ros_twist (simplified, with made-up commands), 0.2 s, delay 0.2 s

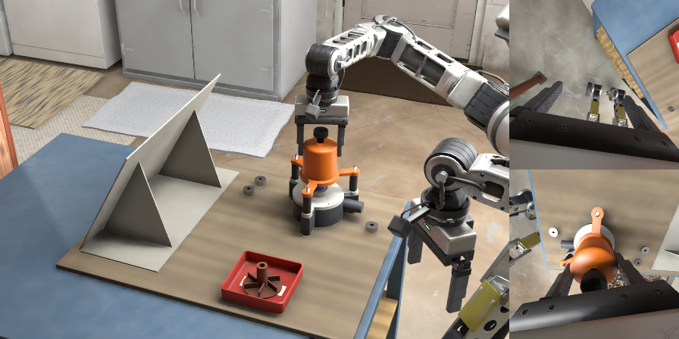R 412 -300 182, 0 0 -100, 92 -38 0, 72. L 434 212 233, 0 0 -100, 0 -100 0, 110. Base. Camera 949 946 963, -25 -81 -52, -95 30 -1

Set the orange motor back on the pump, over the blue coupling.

right_twist: {linear: {x: 0.001, y: 0.003, z: 0.003}, angular: {x: 0.00, y: 0.00, z: 0.00}}
right_gripper: {position: 0.095}
left_twist: {linear: {x: 0.000, y: 0.000, z: 0.000}, angular: {x: 0.00, y: 0.00, z: 0.00}}
left_gripper: {position: 0.110}
cmd_vel: {linear: {x: 0.000, y: 0.000}, angular: {z: 0.00}}
